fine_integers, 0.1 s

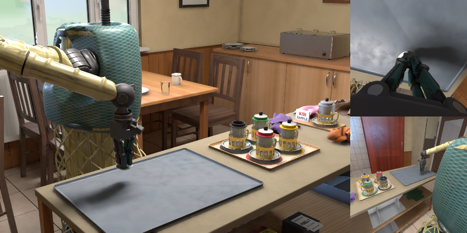R 568 -377 92, -1 -1 -100, -17 -99 1, 10. Base. Camera 1636 -1311 669, -63 72 -29, 75 66 -1
56841,-37676,9226,31196,-2671,-118,1032,0,0,0

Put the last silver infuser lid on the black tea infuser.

58058,-31339,10387,31304,-2675,-118,31,-6,7,-1
